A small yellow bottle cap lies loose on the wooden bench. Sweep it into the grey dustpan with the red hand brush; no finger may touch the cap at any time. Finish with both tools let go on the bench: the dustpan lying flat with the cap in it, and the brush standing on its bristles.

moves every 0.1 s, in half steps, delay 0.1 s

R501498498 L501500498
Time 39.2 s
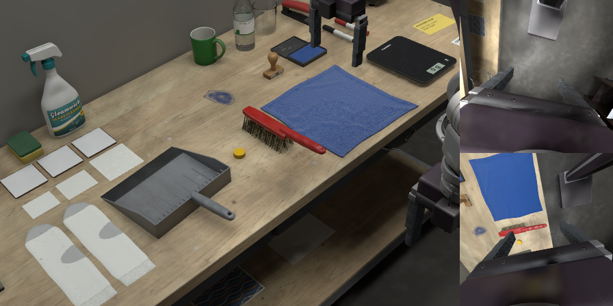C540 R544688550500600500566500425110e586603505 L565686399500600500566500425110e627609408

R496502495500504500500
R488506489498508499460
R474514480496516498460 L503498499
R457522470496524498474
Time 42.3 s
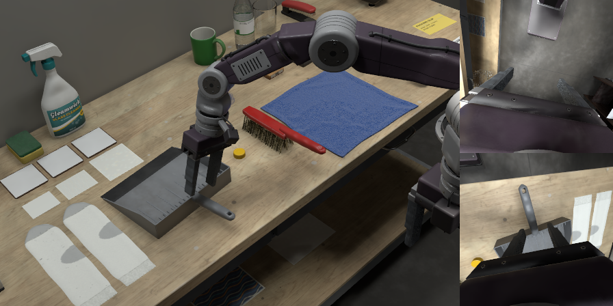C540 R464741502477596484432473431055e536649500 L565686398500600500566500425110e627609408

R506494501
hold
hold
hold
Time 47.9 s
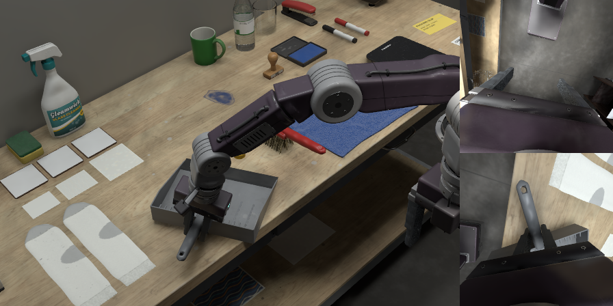C540 R460755481478597513409474533034e533661478 L565686398500600500566500425110e627609409

hold
R503498499502500501523
hold
hold
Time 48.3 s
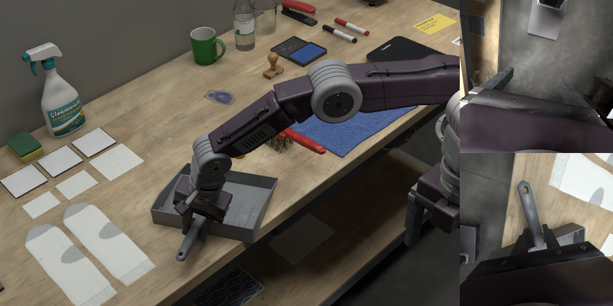C540 R460755481477596514409474533040e533661477 L565686398500600500566500425110e627609409

hold
R504494502
R504480500499500502500
R505462498500500504500
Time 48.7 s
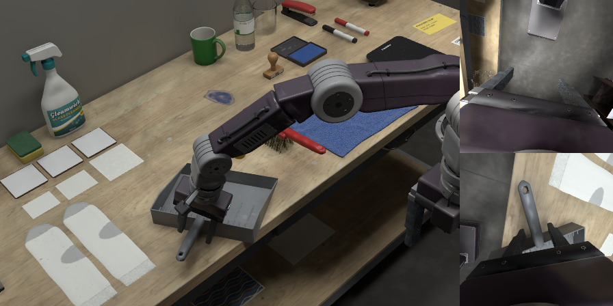C540 R460754481477596514409474533056e533659477 L565686398500600500566500425110e627609409

R509440496
R514422496
R521418502499496497500
R531426514500492496500
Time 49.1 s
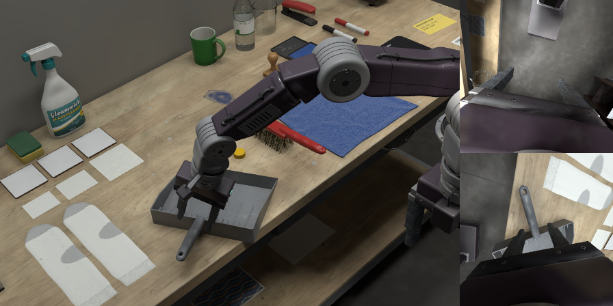C540 R462740480475596514409472532056e536646478 L565686398500600500566500425110e627609409

R547450536498482495500
R558476558497474492500
R567492571498468490500
R573498577501466489500
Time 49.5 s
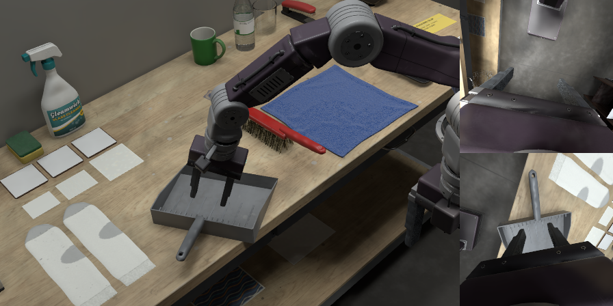C540 R473733491478597508404476516056e542632485 L565686398500600500566500425110e627609409

R576498578501464489500
R576498578501464489500
R574498578501464489500
R576500578504464488500
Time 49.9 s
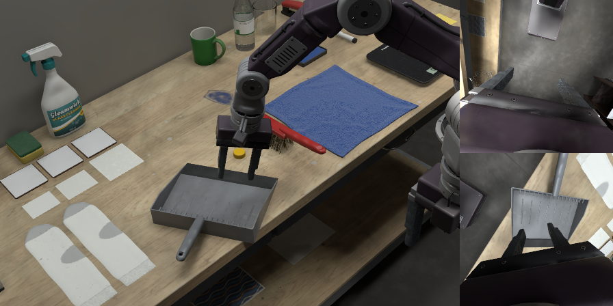C540 R488733507482598504402483490056e548625496 L565686398500600500566500425110e627609408

R575500580504464488500
R575498580504464488500
R574498582506466489500
R575500580506466489500
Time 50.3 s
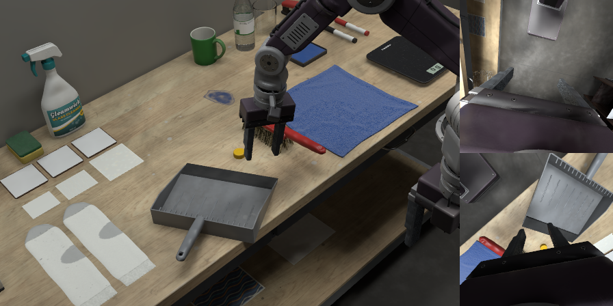C540 R505734526489599502408491462056e554621505 L565686399500600500566500425110e627609408

R575502580506464489500
R574502579506464492500
R566504573506468492500
R558506562506474492500
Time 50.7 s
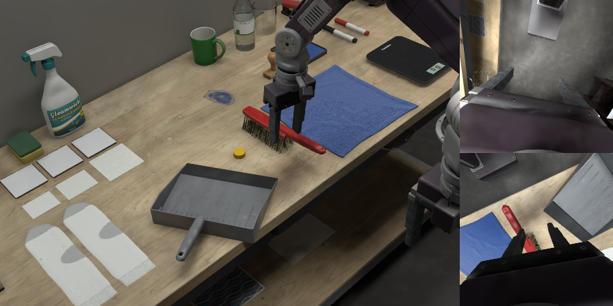C540 R518734540493600503418496442056e560620514 L565686399500600500566500425110e627609408

R542506545505482494500
R525506526505488496500
R511504513
hold
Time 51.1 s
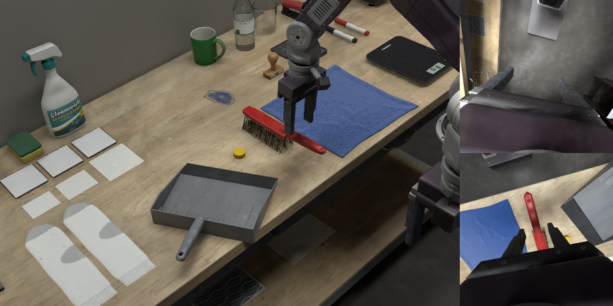C540 R523736547495600505425500434056e561621517 L565686399500600500566500425110e627609408

hold
hold
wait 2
R501498498
hold
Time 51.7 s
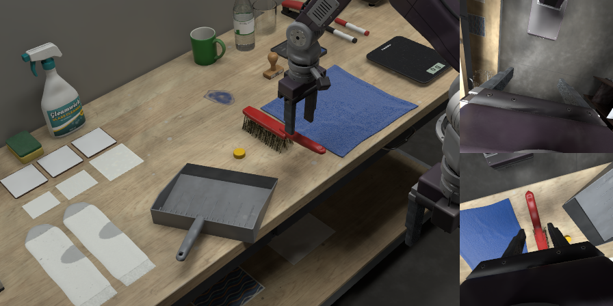C540 R523736547496600505424500435056e561621517 L565686399500600500566500425110e627609408

R501498498
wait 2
R501514498
R499530497499500502500
R498544499
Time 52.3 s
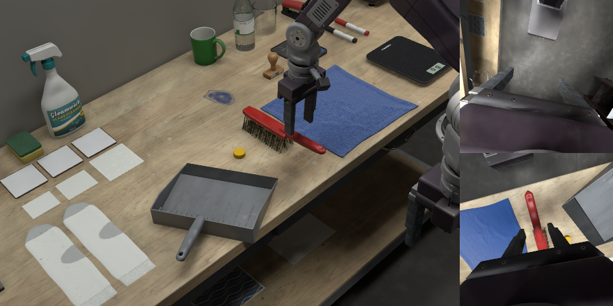C540 R523738547496600505424500435056e560623518 L565686398500600500566500425110e627609408

R498550499
R500550500
R503544499
R503532499
